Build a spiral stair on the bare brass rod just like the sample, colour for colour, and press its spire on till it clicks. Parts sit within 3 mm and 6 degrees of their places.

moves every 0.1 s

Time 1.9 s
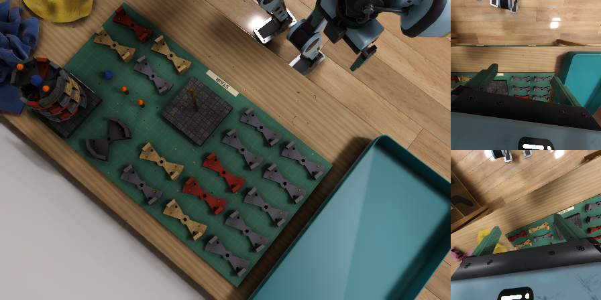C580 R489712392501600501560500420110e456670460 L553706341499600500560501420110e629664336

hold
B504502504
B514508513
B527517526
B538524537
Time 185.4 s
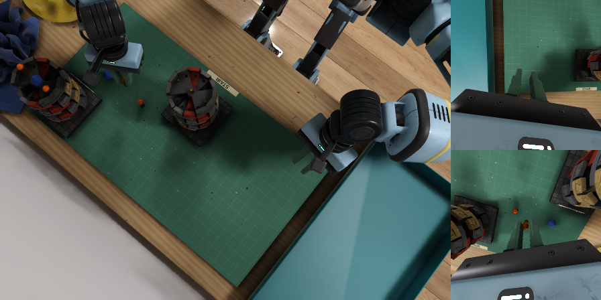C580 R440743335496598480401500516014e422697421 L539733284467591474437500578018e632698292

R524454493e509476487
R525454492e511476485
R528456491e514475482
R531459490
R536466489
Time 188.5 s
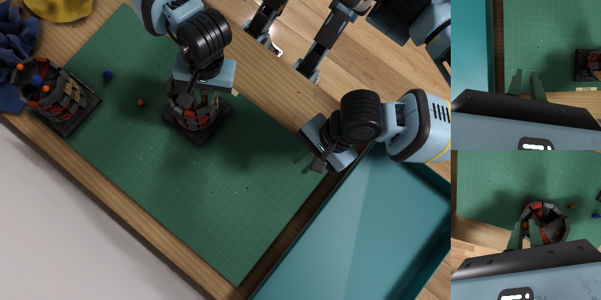C580 R487722317496598480401499517014e446680391 L539733284467591473437500578018e632699292

hold
hold
hold
hold
hold
R500490500
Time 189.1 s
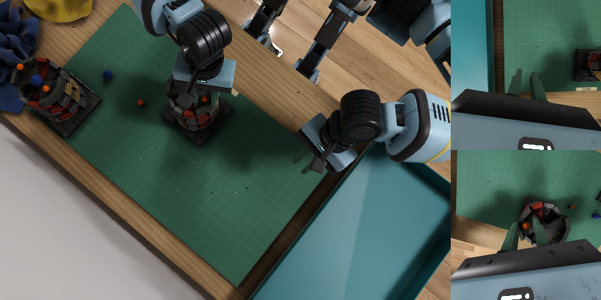C580 R487723317496598480401499517029e446680391 L539733284467591474437500578018e632699292

R498479501
R489469505
R477466510e493484516
R465473514
R456484517
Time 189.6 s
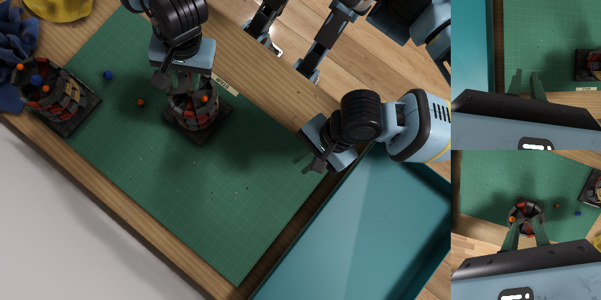C580 R476707322496598480401499517029e444674397 L539733284467591473437500578018e632699292

R451496519
R452505519e475508529
R457518517500500500500e476513528
R465531514e478520524
R476543509e482525517
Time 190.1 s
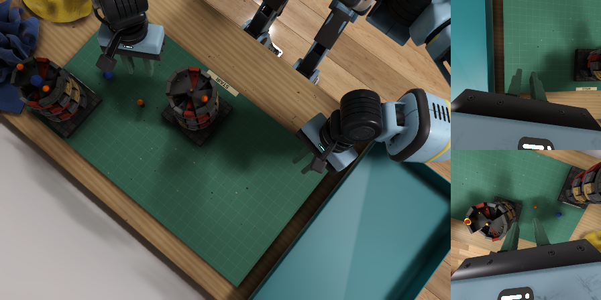C580 R453717331496598480401500517029e430681411 L539733284467591474437500578018e632699293

R485549505e486525512
R490552504e488525511
R491551504e490525509
R491551504e491526508
R492549503e493524508
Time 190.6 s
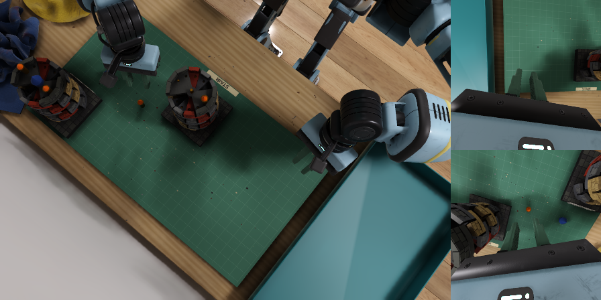C580 R448745334496598480401500517029e424695417 L539733284467591473437500578018e632699292

R494540502e495520506
R495527502e497513504
R497513501
hold
hold
hold
R500500500
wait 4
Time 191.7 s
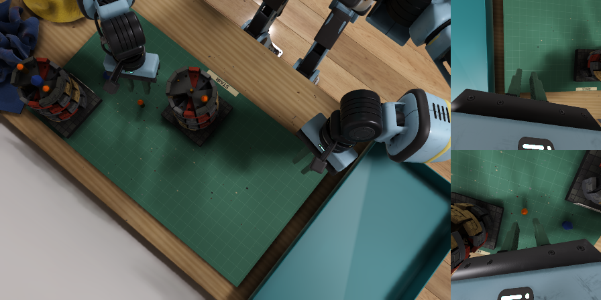C580 R446754334496598480401500517029e423701418 L539733284467591474437500578018e632699292

R500506496
R499513493
R499518491
R498518490
R498515491
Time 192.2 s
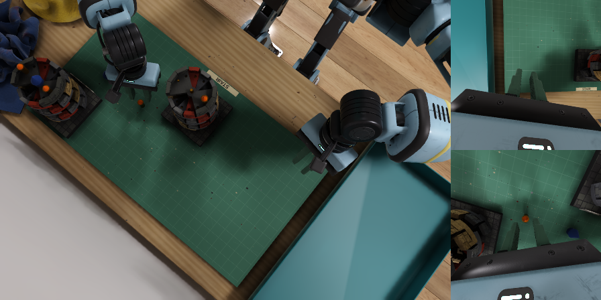C580 R446760331496598480401500517029e424704415 L539733284467591473437500578018e632699292

R499512493
R500507496
hold
hold
R500500500500500500471
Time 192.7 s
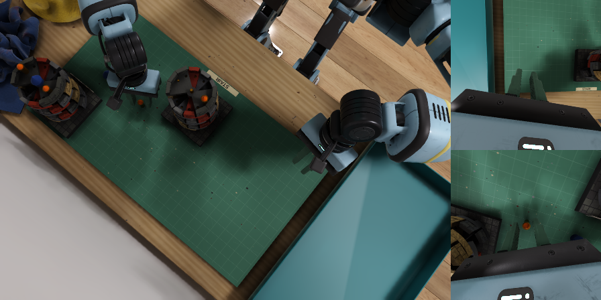C580 R445765329496598480401500517029e425706413 L539733284467591473437500578018e632699292

hold
hold
hold
hold
hold
R500490500
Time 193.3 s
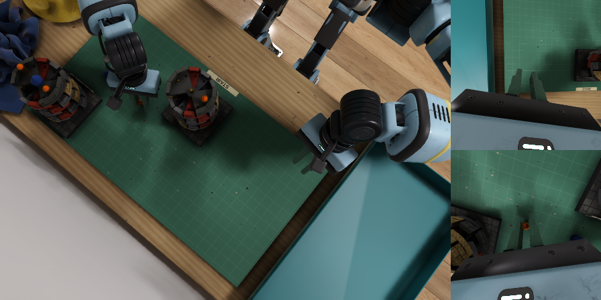C580 R445764329496598480401500517014e425706413 L539733284467591474437500578018e632699292

R500478500
R502463501499499500500e500481502
R503453501500497499500e501476502
R506448501500495499500e502474500
R508448501500494500500e505475497
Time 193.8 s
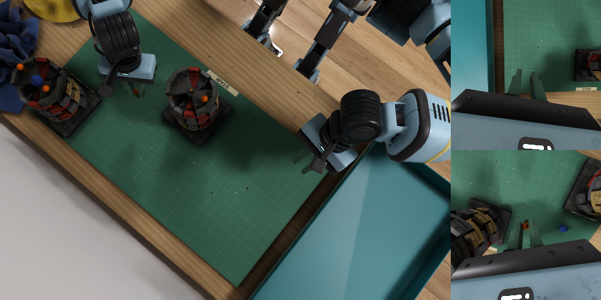C580 R447741329498598479401500511014e425696414 L539733284467591473437500578018e632699292

R508448501500493500500e506475497
R510449501501493500500e507477497
R517453503501493500500e508478496
R527461504500492500500e509480494
R539477505500492499500e509485492
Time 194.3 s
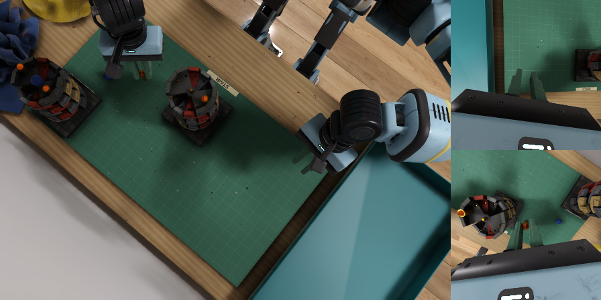C580 R457717330501598479400500497014e429684412 L539733284467591474437500578018e632698292

R546492506500493499500
R539499505500495500500
R527500504500497500500
R514500502500498499500
hold
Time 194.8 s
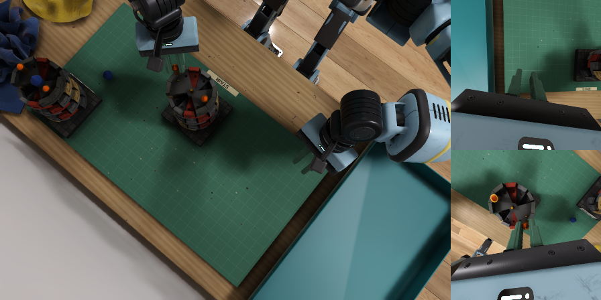C580 R472716332503598479400501490014e432681408 L539733284467591474437500578018e632699292

R500501500
hold
hold
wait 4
R500502495501500500500
R501505490
